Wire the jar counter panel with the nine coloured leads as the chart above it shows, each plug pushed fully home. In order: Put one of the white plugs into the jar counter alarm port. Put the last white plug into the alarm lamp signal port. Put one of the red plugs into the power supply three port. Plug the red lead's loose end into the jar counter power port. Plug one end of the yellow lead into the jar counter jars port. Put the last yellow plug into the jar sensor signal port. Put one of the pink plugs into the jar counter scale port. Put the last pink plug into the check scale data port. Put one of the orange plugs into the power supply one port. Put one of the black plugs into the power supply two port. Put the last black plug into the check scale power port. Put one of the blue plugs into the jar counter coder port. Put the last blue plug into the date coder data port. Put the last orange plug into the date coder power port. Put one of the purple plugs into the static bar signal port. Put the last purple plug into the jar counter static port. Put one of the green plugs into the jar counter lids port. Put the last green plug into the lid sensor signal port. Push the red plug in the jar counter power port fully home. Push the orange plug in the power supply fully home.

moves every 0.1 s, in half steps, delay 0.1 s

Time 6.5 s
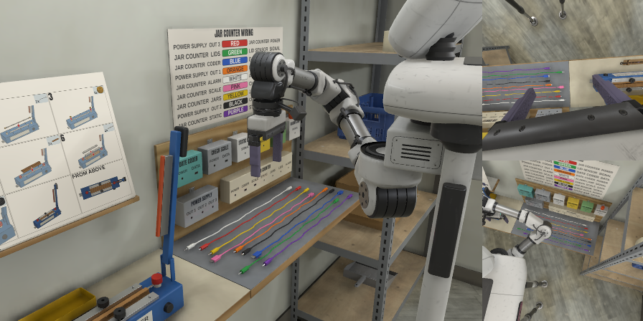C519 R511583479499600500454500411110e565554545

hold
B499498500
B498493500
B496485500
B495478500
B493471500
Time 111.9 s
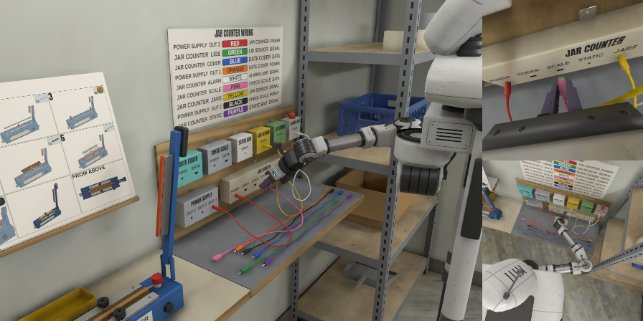C519 R514644600444570543561500580015e636591588

R491500507
R483500513500498500500
R481500514e484492503
R485500511
R489500507
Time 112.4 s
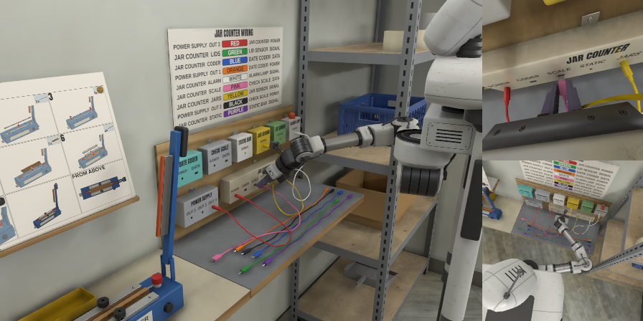C519 R511644603443570543560499580015e633591588

R492498505
R494498505
hold
hold
R496498504499496510500
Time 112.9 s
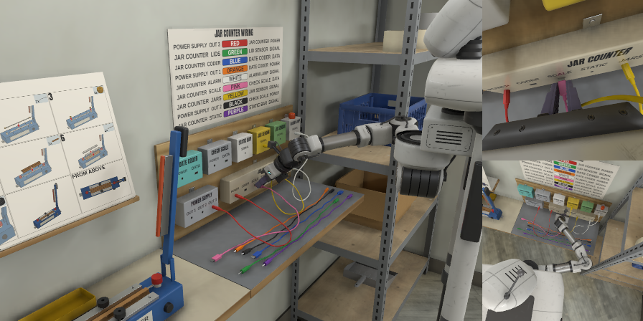C519 R510644603444571542560500580015e632590589

R496500506499496514500
R496500504507502507500
R496500502517508493500
R494498502509508485500
R496496504493502483500
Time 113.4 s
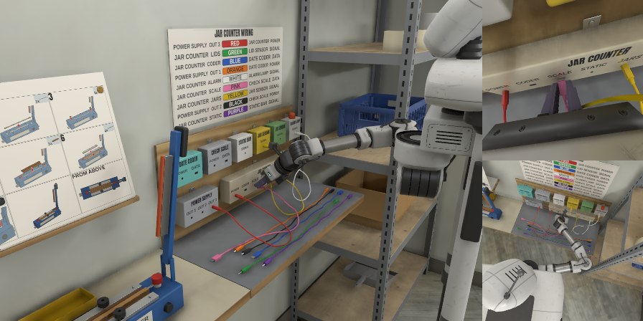C519 R510644603445569547562496579015e630591589

R496496504482494495500
R498498504483490507500
R498500504497494512500
R496500502511502509500
hold
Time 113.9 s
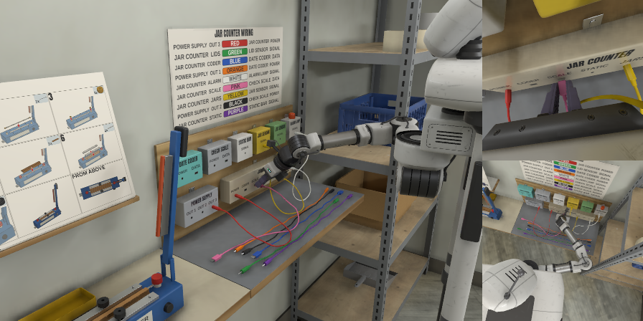C519 R510644603443573539558502581015e632590589

hold
hold
R494498505502500502500
R489498507
R487498511
R485498511
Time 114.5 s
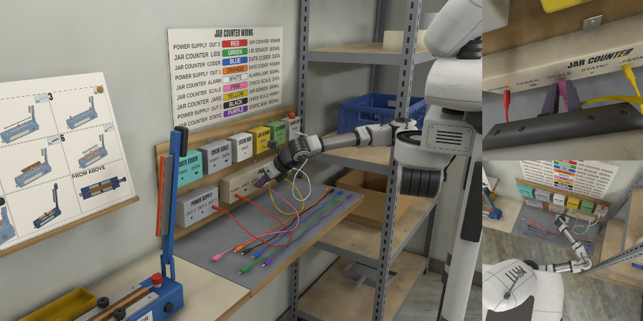C519 R509644603444571542560500580015e632591589

R485498511
hold
R496498504
R500498500
hold
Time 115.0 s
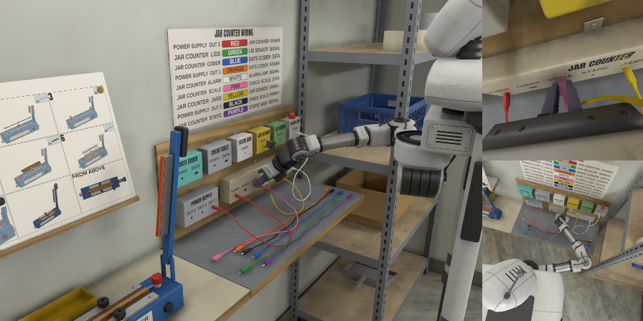C519 R509644604444571542560500580015e631591589

hold
R500498500500500500510
R500498500500500500509
hold
hold
R502498498
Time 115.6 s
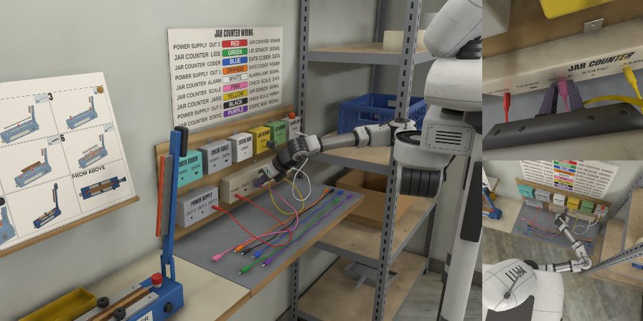C519 R509643604443571542560500580024e631592589

R509490491502506498500
R518476479504510494500e494466498
R531462458505512490500e494452496
R541452439501510486500
R548450424499506488500
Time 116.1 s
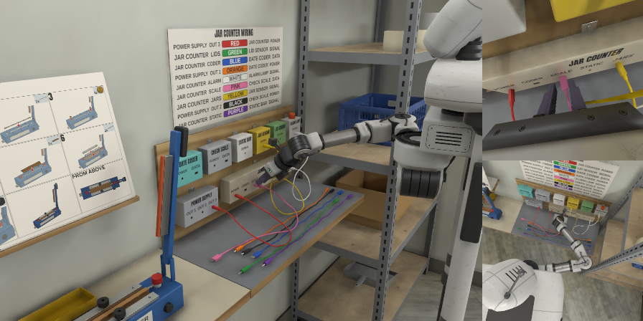C519 R513638598449572547565496576024e631584588

R545452411499500490500
R538458403499492490500
R528466398497486492500
R511478395496476496500
R492488395496468500500e484488501
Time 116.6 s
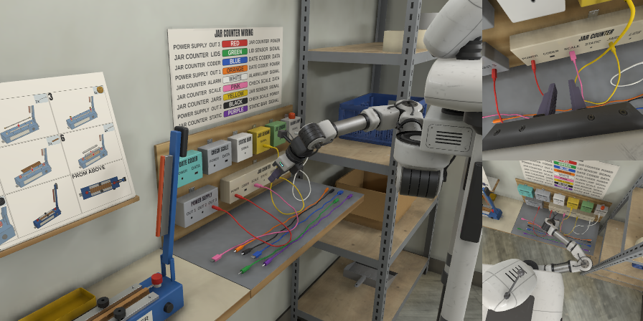C519 R522628577453576545561492578024e632575586

R474500406498462502500
R464510421498460504500
R459518434498460504500
R459518442498460506500
R456520448498462506500
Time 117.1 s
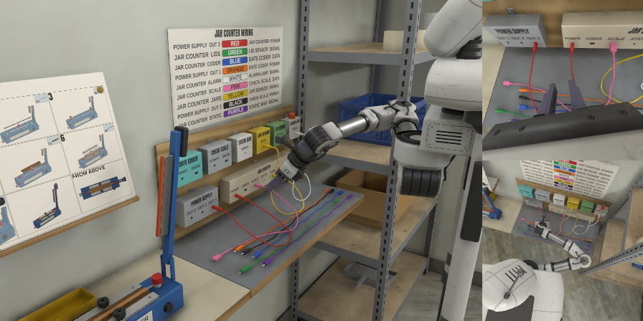C519 R514628553439576525531494595024e625578588

R456522450496462506500
R456522454496460506500
R459522459498460506500e481526507
R461522463498462504500e479518506
R461524463498462504500e472516504
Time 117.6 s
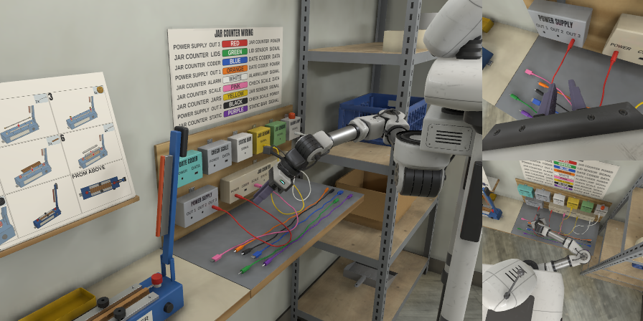C519 R503634542432573501497496600024e619585590

R463524463496460502500
R465524465496460502500
R465524467498460502500
R465528467498460502500
R465532465498462502500
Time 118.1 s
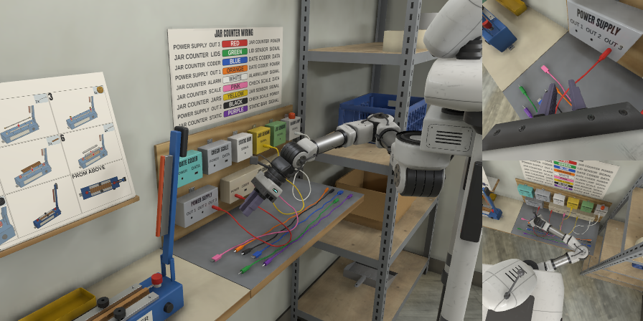C519 R495640534434572478466498594024e612588591

R467536465498462500500
R465540463500460500500
R465542465500460500500
R469544467500464500500
R474540472498468502500
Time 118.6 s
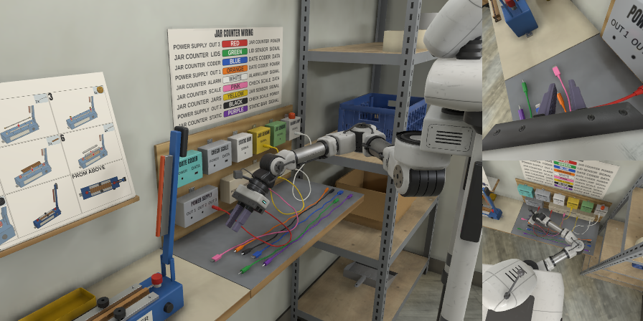C519 R486649525446572456436499577024e598598590

R484532479498474502500
R491522487498482502500
R495510494500490500500
hold
hold
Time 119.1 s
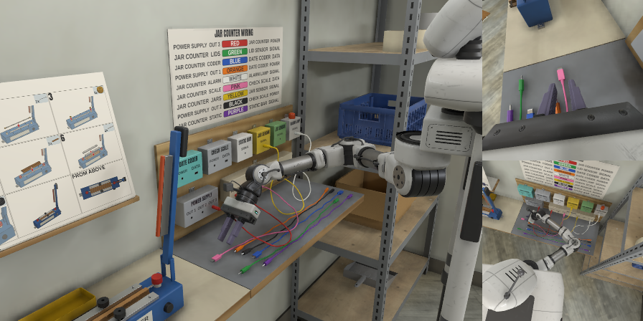C519 R481657520456571445422500563024e590608588

hold
hold
R489506485
R478514470500498500500
R473524460500496500500
R477528464
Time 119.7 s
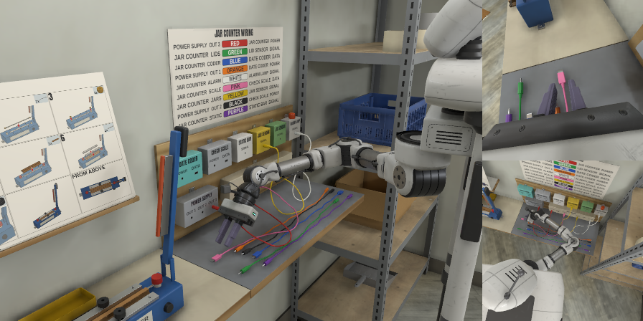C519 R479658517456571445422500562024e587609587

R484528477
R493524487
R496514496
hold
hold
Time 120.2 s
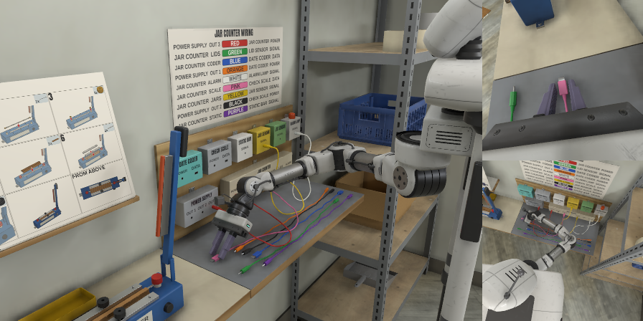C519 R476664511457571444421500561024e581611585

R502500500500500500476
hold
hold
hold
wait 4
R502488504500506500500
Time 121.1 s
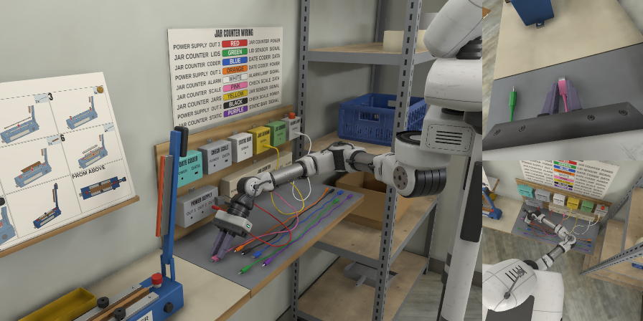C519 R476664511457571444421500561015e581611585

R503472508500514500500
R505446508500522500500
R504426504500530500500
R494410496500534500500
R485402487500536500500
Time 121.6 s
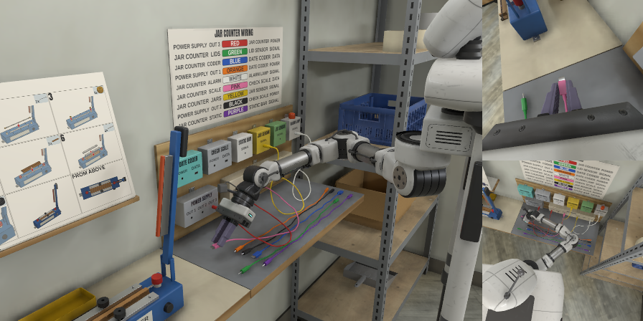C519 R476649513446571455435500576015e584597587

R480404480500538500500
R477410482500538500500e473428484
R481420492500538500500e475446484
R488430505500538500500
R498442522500540500500
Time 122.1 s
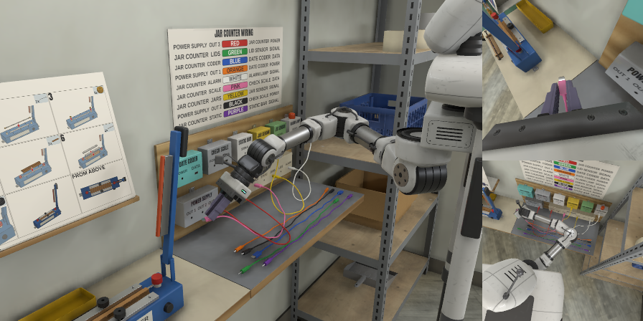C519 R471628510434571474464500593015e578579584

R509444535500540500500
R520448556500538500500
R530452571500538500500
R539456585500538500500
R545460592500538500500
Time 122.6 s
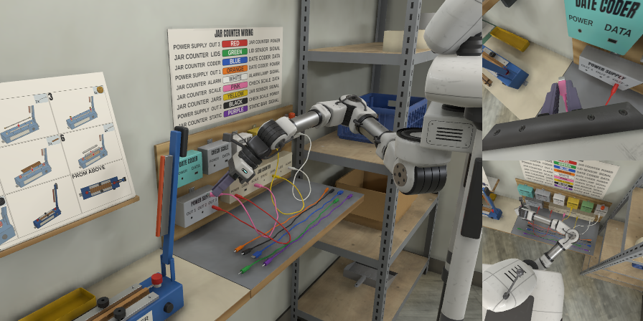C519 R476615522429570496494500600015e584571584

R546464598500538500500e574468506
R546468600500538500500
R544474602502538498500e561498509
R540478600500536498500e549520512
R528488595500538500500e532514507
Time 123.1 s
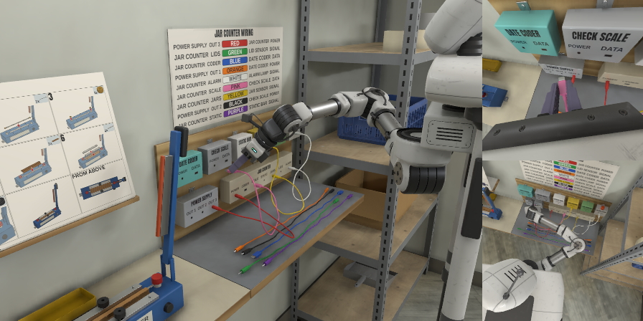C519 R488607547431570519527500596015e602566586

R517496588500538500500
R502506570502536500500
R492512554502532500500
R487514533502524500500
R489510517500518500500
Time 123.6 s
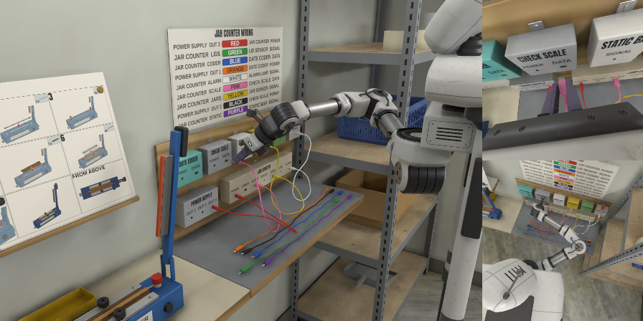C519 R490607566440570539554500584015e605566586

R493504507
hold
R500500500
hold
R498500500
R492500503
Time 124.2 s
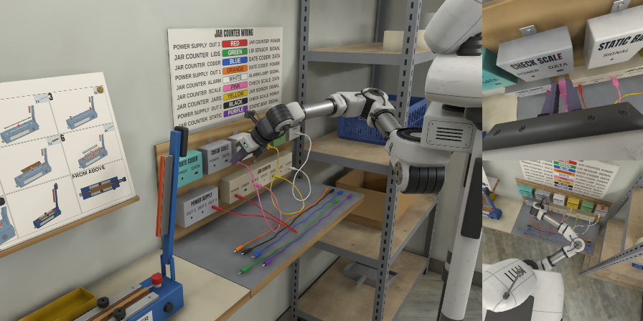C519 R489608567442570542559500581015e602566586

R483502509500502500500
R483502511
R485500511
R489498507
R492500505
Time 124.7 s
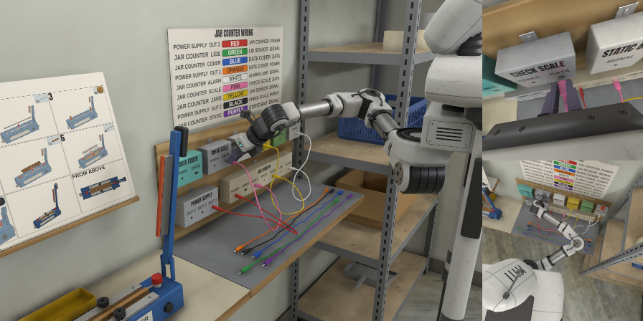C519 R485608569443570542560500580015e599566586

R494500505
hold
hold
R496502504499496508500
R496502504499496514500
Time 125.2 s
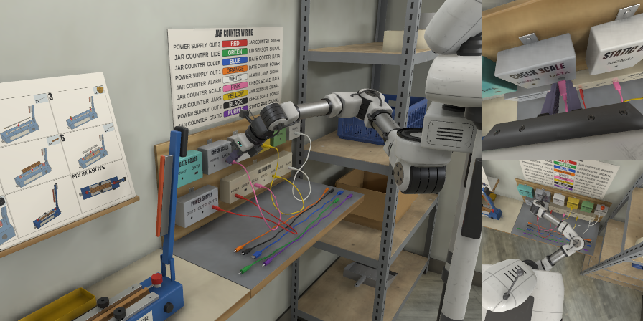C519 R485608570442570542559501581015e600567586

R494502504507502507500
R494502502515508493500
R494498502509508483500
R494496502493502481500e474506498
R496498504482494495500e501544514
